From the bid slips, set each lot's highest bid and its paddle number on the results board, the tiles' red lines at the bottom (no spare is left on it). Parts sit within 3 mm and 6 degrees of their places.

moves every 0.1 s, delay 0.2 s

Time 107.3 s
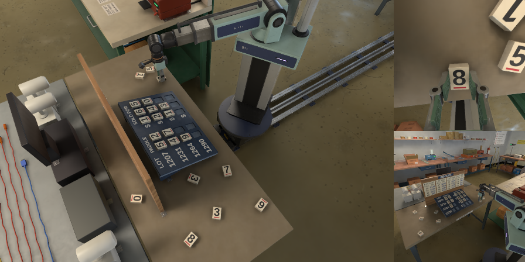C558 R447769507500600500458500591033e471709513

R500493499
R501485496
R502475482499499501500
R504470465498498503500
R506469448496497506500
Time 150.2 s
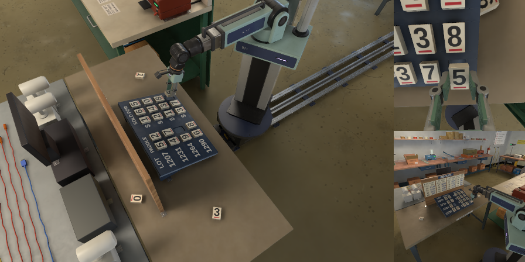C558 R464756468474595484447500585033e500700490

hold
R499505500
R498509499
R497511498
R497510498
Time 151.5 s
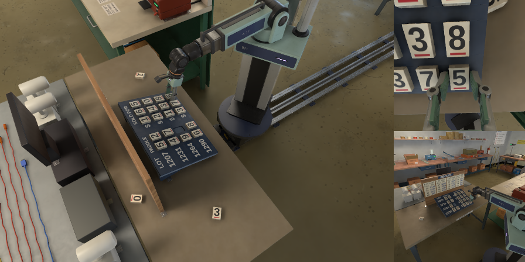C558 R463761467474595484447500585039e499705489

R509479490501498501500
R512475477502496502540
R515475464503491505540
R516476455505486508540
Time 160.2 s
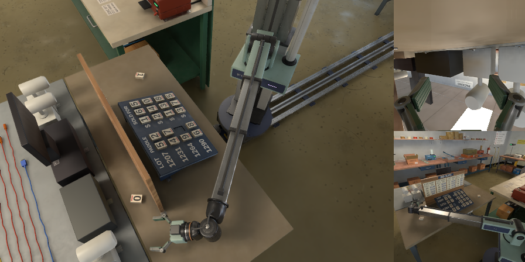C558 R454760296404528500500498400096e517744319

R451510516501501498500
R452510521501502498500
R454509524500503498500
R459509525500504499500
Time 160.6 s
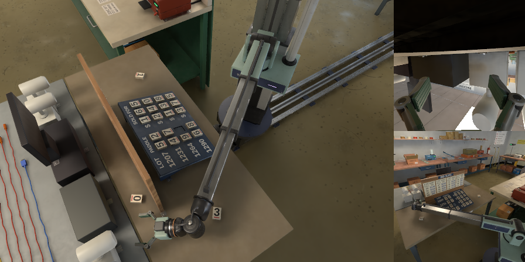C558 R436764301405530501499499400096e500747324

R466507524500504499500
R474505519500504499500
R483503514
R491502508500502500500
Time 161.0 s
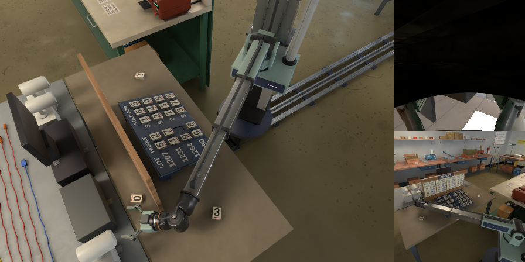C558 R425766308405531505495499400096e491748328

hold
hold
hold
R500500504500502500500
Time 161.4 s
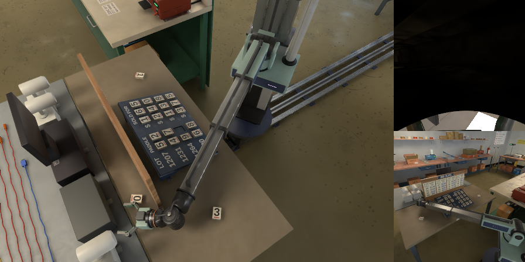C558 R422767311405531507493499400096e487749330

R500500508500504500500
R500500512500507500500
R500500514500508500500
R500501513500507500500
R501502510500505500500
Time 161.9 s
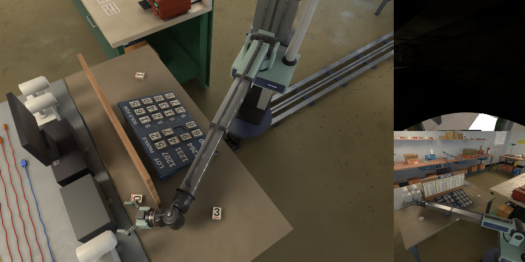C558 R422767313406531510489499401096e486749330

R501504506
R501505503
R500504501500501500500
hold
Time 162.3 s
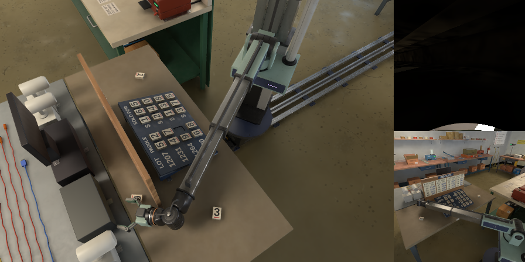C558 R422767317406531517482499402096e486749330

R501502499
R503502498
R505502496
R508502494500499500500
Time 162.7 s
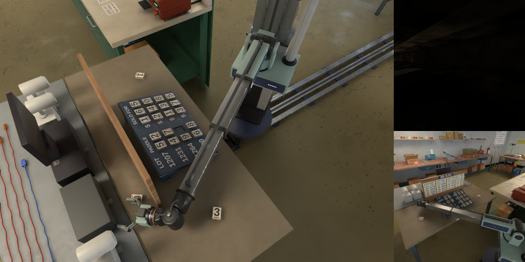C558 R422768317407531517481499402096e486750330

R510502492
R513502491499498500500
R515502489499498500500
R517502488499497500500
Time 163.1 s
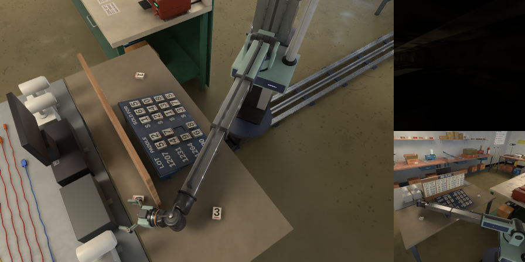C558 R424768316406531517482500402096e488750328

R518502487
R517502487499498499500
R515502489499498499500
R512502491
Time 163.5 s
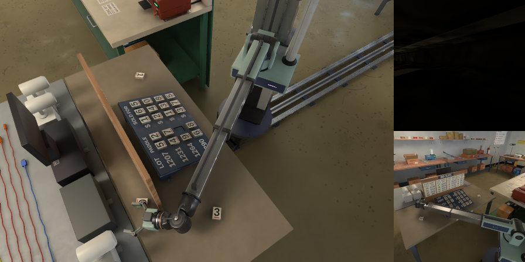C558 R429768312406531515484500401096e493750327

hold
hold
hold
hold
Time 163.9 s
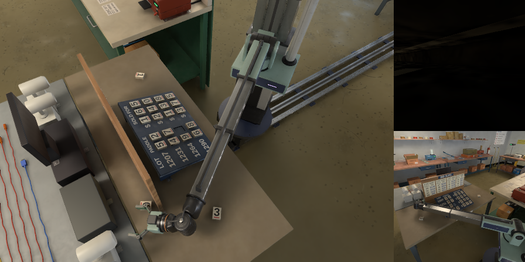C558 R434768309406532513486500401096e497750325

R504502495499498500500
R507502490499496500500
R511502485499494500500
R514502481499493500500
R517502477499491500500
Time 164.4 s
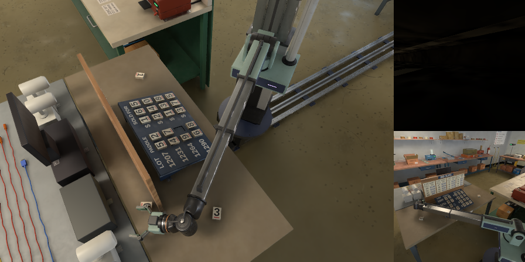C558 R435768307406532511489500401096e499750324

R520502473499490500500
R522502470499489500500
R524502469499488500500
R526502470499489500500
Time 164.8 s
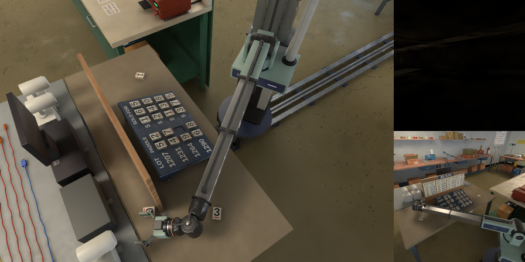C558 R440768301405531503497500400096e503750323

R528502472499490500500
R529502475499492500500
R530502477499493500500
R532502480499495499500
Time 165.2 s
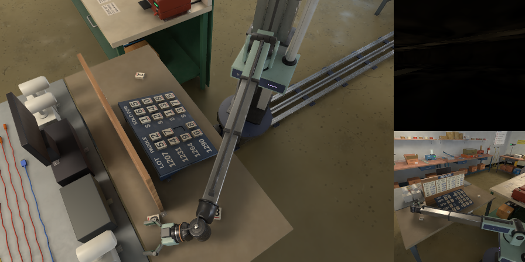C558 R448768292405531491509500400096e510750320

R533502483499496499500
R533502487
R534502490
R535502494
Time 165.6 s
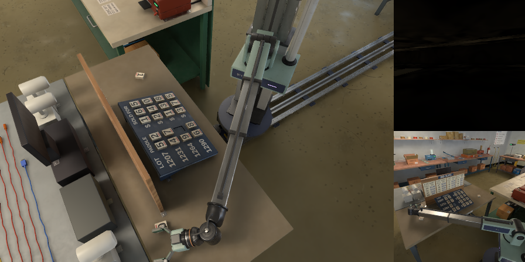C558 R457768285406531485515500401096e518750317

R534502497
R531502498
R527502499
R521502499
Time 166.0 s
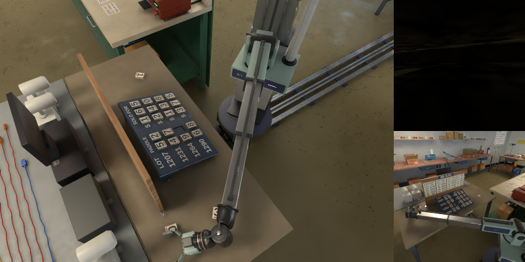C558 R468768283406531484516499401096e528750316

R516502500
R511502500
hold
hold
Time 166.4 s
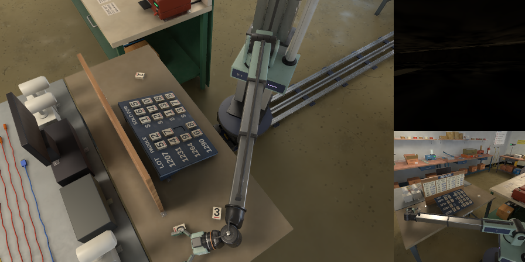C558 R476768283406531484516499401096e535750316

hold
hold
R501495499
R501489500
R501484501500500497500
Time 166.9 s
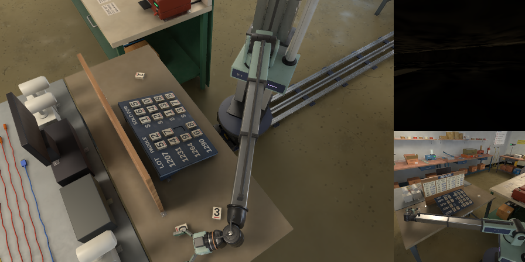C558 R477768283406531484516499401096e536750316

R501484504502500493460
R501488507504499487460
R503491510505498482460
R504492513506498479460
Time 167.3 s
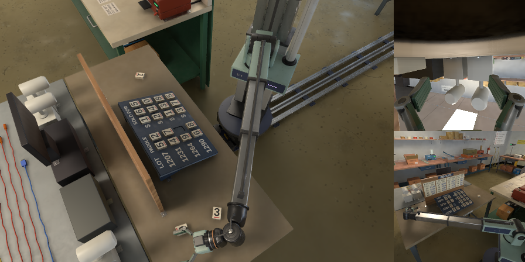C558 R478763283408536485516499401096e536745316

R506494516507497477475
R507495518507497476500
R507496520506497476500
R507498521506497476500
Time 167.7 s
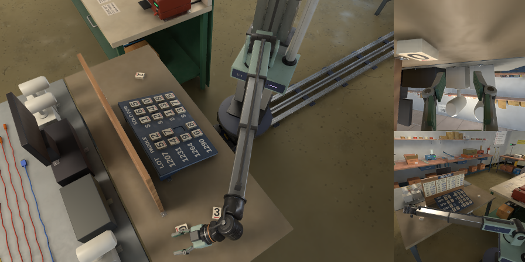C558 R479761288419557486519502402046e532732319

R507499521506497476500
R507501520506497476500
R506500518506497476500
R505501515506496476500
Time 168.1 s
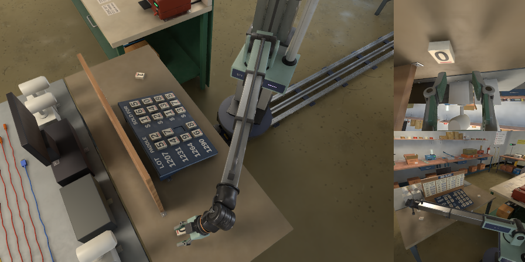C558 R482760295439578488523503403046e525720325

R505501513505496476500
R504501510505496477500
R504501508504497478500
R503501505504497482500
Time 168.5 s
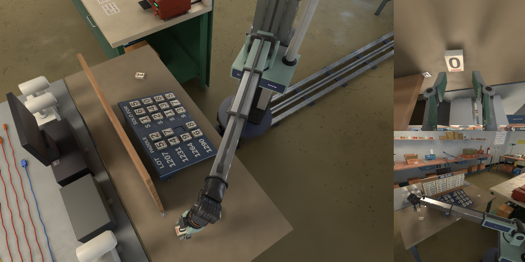C558 R483761300463592491528502404046e514713328

R502500504503498487500
R502500503502498492500
hold
hold
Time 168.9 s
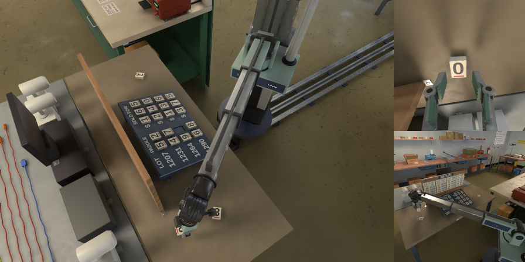C558 R484761302481598494531500405046e505709328

hold
hold
R498509499
R496518499
R495523499
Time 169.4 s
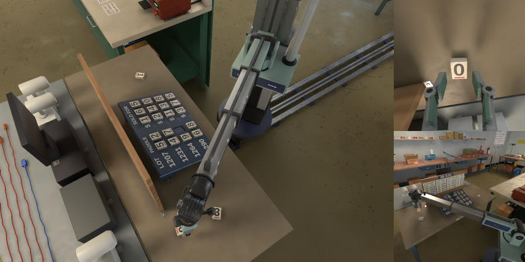C558 R484761302484599494532500405046e503709328

R496520499
R498512499
R499506500500501500460
R500503500500501500460
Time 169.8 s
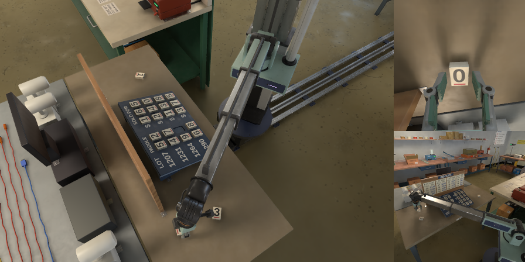C558 R483768302484599495532500405046e502715328

R500501500500500500460
R500500500500500500460
R500500500500500500490
R500500500500500500490
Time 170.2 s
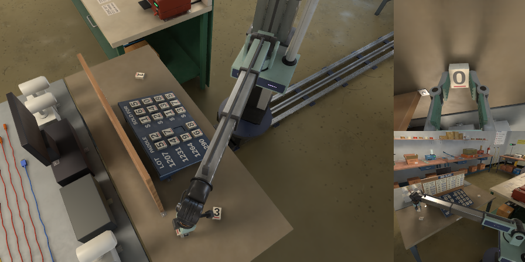C558 R483768302484599495531500405033e502716328

R500500500500500500490
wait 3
R500499500
R501493501
R504486505
R509479517499504500500
R515476531498510499500
R519477544496520499500
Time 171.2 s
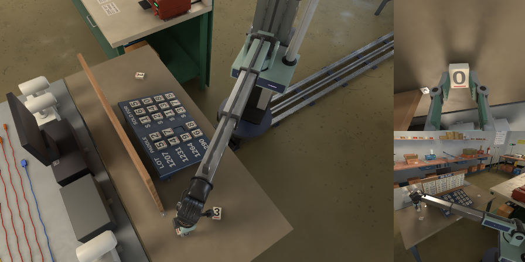C558 R484766302484599495531500405033e502714328

R522480552495529498500
R523484557494537497500
R523485559494541496500
R523487560493543496500
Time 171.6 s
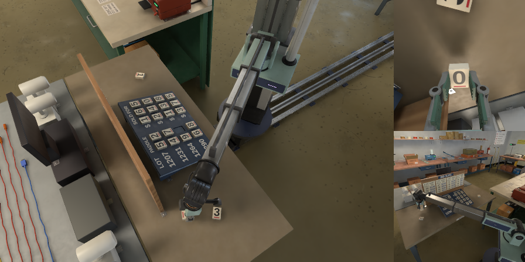C558 R490759317484598494508495400033e507708341

R523489560493543497500
R523489560494543497500
R523488560494543496500
R522488560494543496500
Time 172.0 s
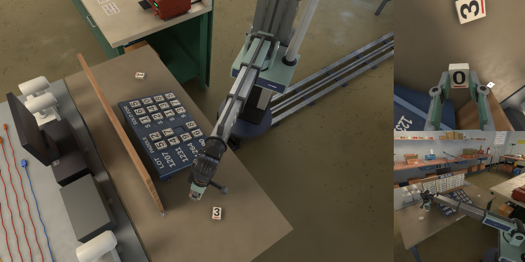C558 R498754337485599493460488409033e515704360

R521489561494543496500
R517489562494543496500
R512490562494543496500
R504491563494544496500
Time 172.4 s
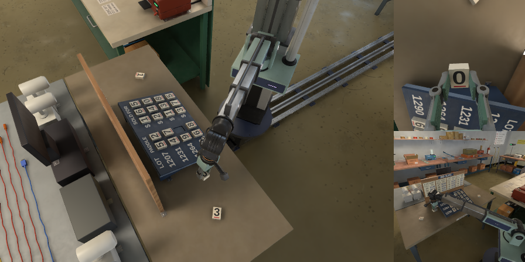C558 R505750357486599493421484440033e522701380

R497492563494544496500
R487494562494544497500
R479496560494543496500
R470497556494543496500
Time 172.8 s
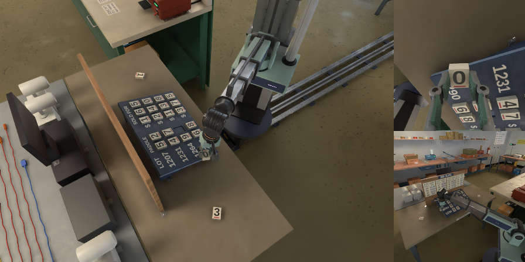C558 R506747378487599493402486487033e524699401

R463499553494543496500
R459501550495543496500
R457503548495543496500
R457505544495543496500
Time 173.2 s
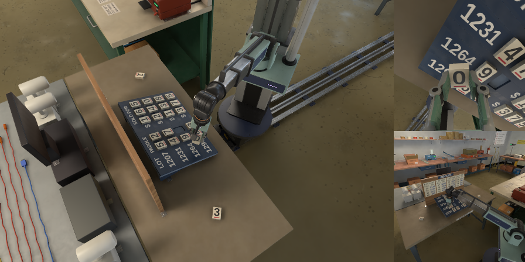C558 R497747396487599492407491536033e517698419

R460508538495540497500
R469510528496533498500
R479511517498523498500
R489508508499514499500
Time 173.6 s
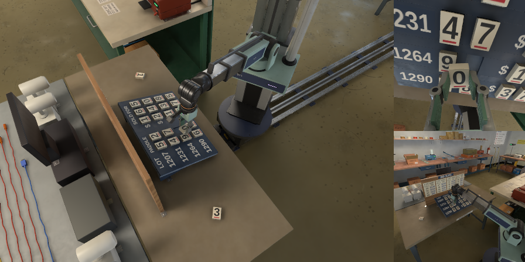C558 R483749411488599492434498575033e505700433

hold
hold
hold
hold
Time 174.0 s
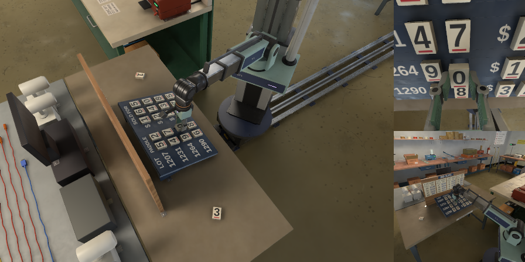C558 R479751414488599492448500585033e501702436

R498504500
R497508500
R496510499
R497510498
R497509498
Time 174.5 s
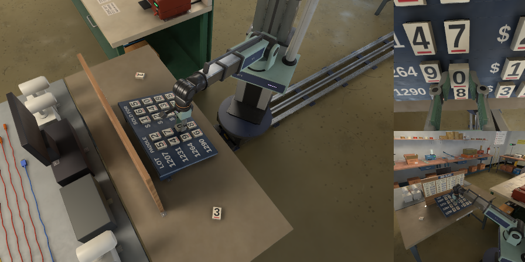C558 R478753414488599492448500585033e500704436

R498508499500500500510
R499506499500500500506
hold
R500502500
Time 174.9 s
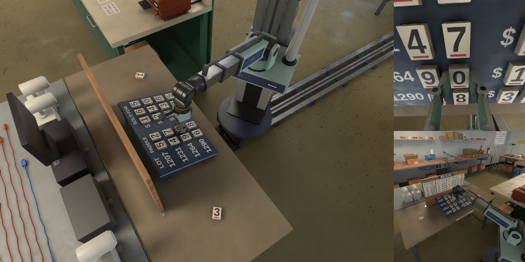C558 R477755413488599492447500585033e499706436

R500499500
R501492501
R503482503
R512465508
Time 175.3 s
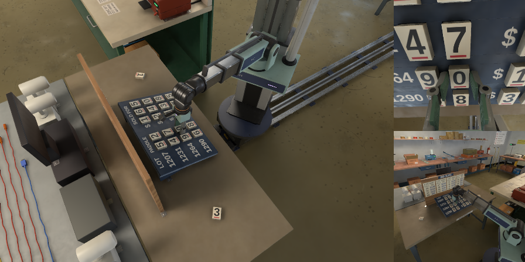C558 R477756413488599492447500585039e500706436

R522453514500500500540
R532446520500500500540
R537448523500500500540
R533459521500500500540
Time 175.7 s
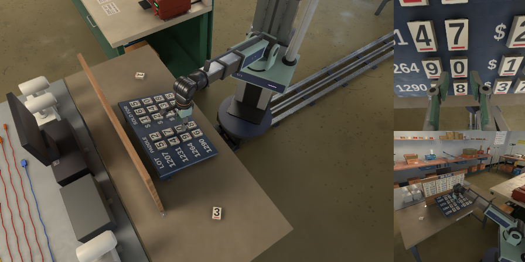C558 R480746415488599492447500585039e502698438

R525471516500500500523
R514484510
hold
hold
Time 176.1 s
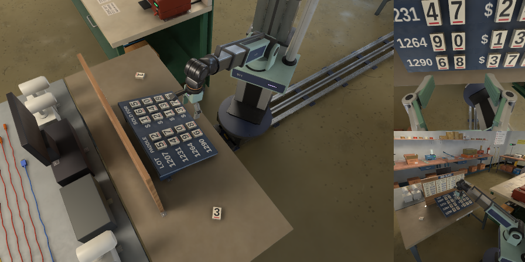C558 R491731422488599492447500585094e512686444

hold
hold
hold
hold
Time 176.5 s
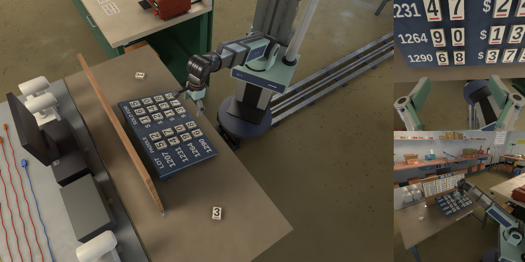C558 R493730423488599492447500585096e514685445

hold
hold
hold
hold
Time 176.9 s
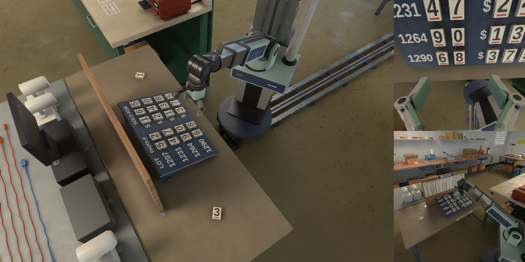C558 R493730423488599492447500585096e513685445

hold
hold
hold
hold
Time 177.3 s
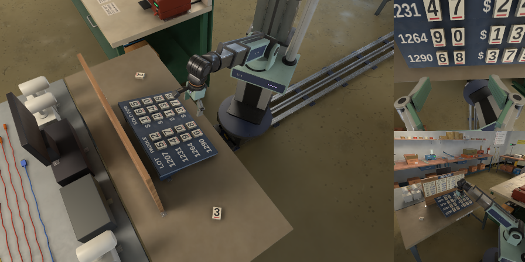C558 R493730423488599492447500585096e513685445

done
